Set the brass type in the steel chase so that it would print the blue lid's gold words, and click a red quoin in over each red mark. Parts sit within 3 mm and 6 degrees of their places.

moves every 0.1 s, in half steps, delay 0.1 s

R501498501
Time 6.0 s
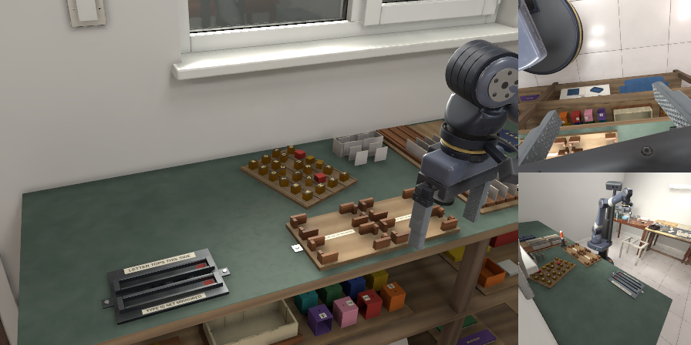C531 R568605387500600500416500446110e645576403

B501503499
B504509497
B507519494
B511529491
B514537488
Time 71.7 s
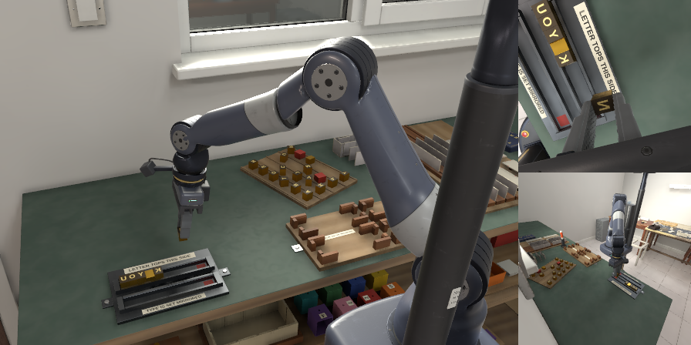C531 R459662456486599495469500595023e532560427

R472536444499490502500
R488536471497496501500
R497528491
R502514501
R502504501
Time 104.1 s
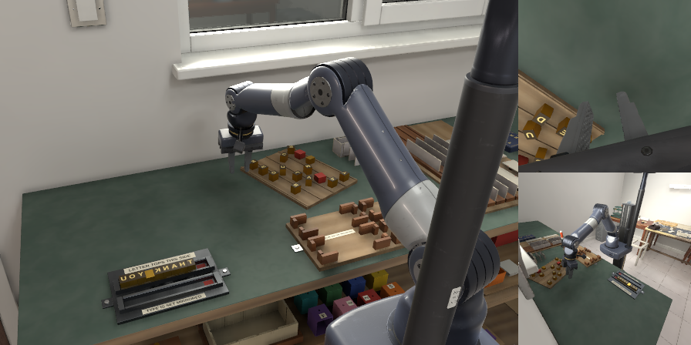C531 R490665537494598519405500469031e539578460

R534500608505456503500
R531508592505466503500
R523516570503476502500
R511522538503488502500
R502524511
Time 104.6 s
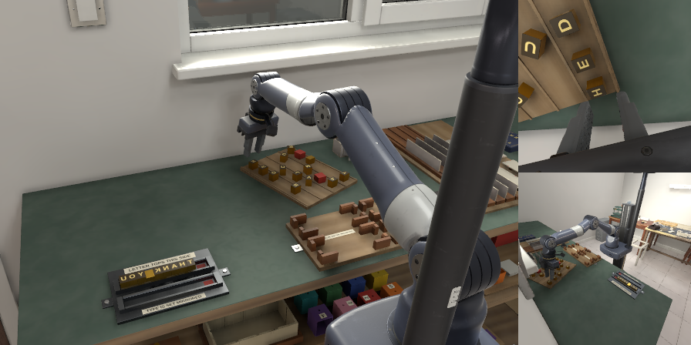C531 R498667563484597519423499436031e544599477

R501512498
R501504498501500498500
hold
hold
hold
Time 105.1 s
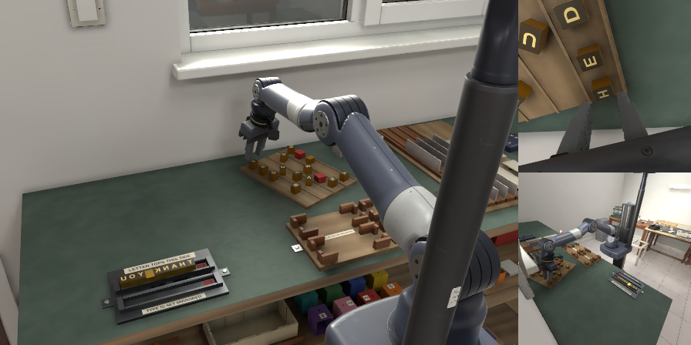C531 R498671565483597520424500435031e544602478

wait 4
R501506498
R501516498500498500500
R501522498
R501522498
R501516498
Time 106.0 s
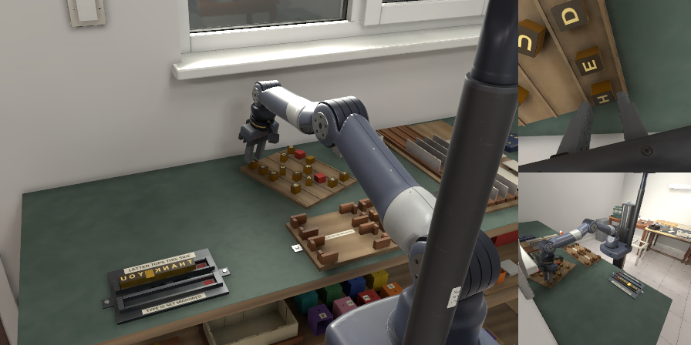C531 R498674565483597519425500434031e544603478

R501508498500498500469
R501502498
R503500499
hold
R503494499
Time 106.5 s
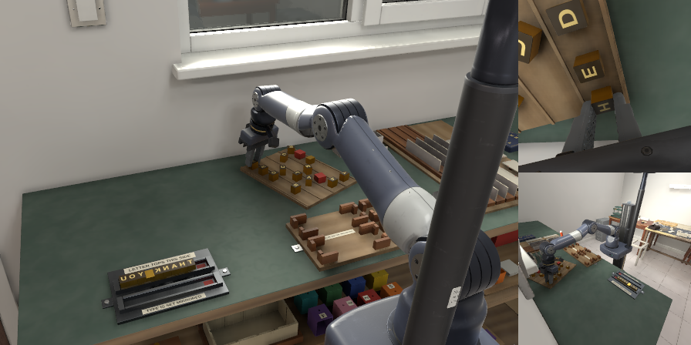C531 R498677565483597519425500434023e544605479

R501470498
R499444494
R490430475501498503500
R479434448499492502500
R465454415500486500500
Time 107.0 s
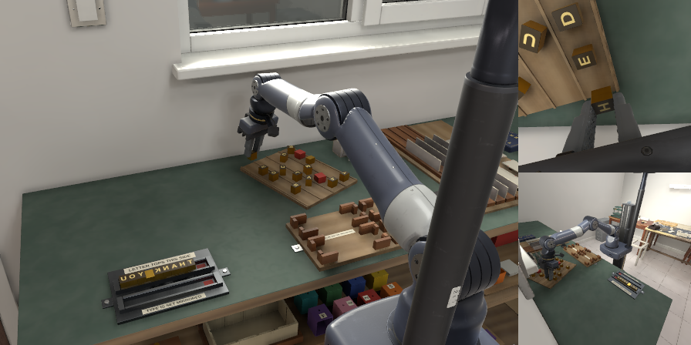C531 R497665561482596519426499433023e544598476

R454480391500480500500
R451494382500476500500
R451498382498474499500
R449498381498470499500
R449498381500468500500
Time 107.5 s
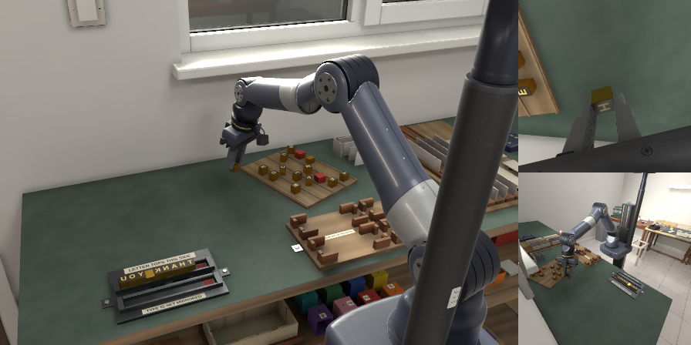C531 R484661531479597515442500418023e541576460

R451496382500466500500
R451496385497466501500
R451498382497464501500
R451498382500464500500
R449496383500464500500
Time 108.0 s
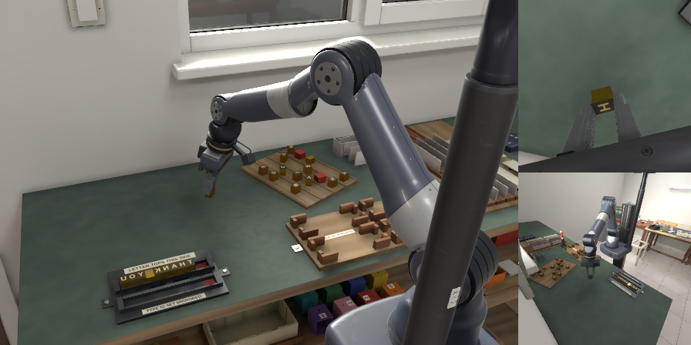C531 R470661499475597507472500404023e538565445

R449498383498464499500
R451498385497464501500
R451498385499466502500
R451496382500466500500
R451496382500468500500
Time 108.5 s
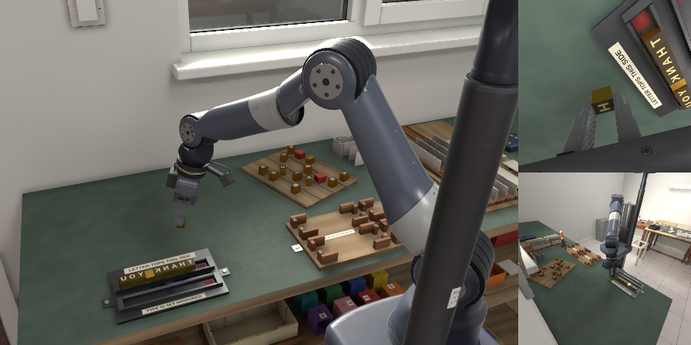C531 R456661467475597498505500400023e533562431

R451498382498470499500
R452498383497472501500
R449500383499474502500
R453504388500478500500
R465522410500486500500
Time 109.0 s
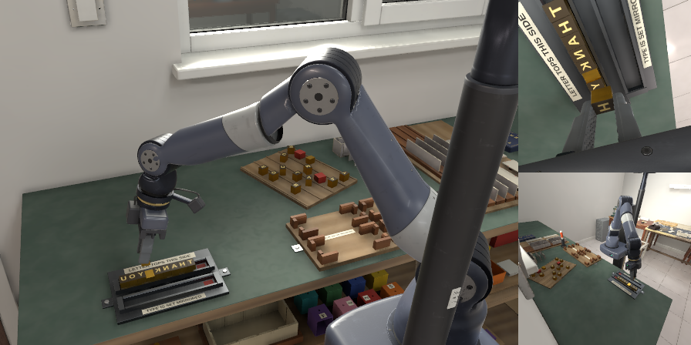C531 R442662435477597492532499405023e526562419

R476538439499492502500
R489540469499496502500
R497530491
R502514501
hold
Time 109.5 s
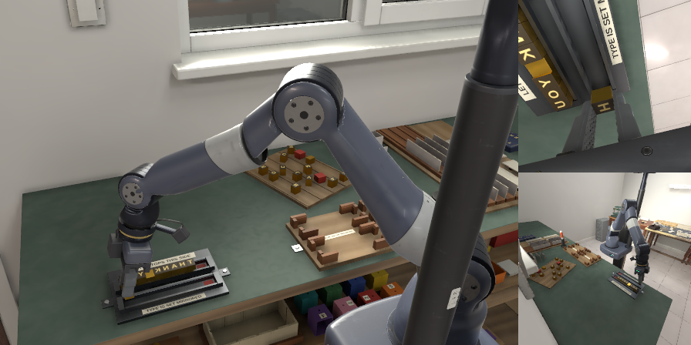C531 R437670423477597490537499407023e519567414

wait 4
R502498501
hold
R502498501
R502498501
hold
R502500501
R502508501
R500518500502500501500
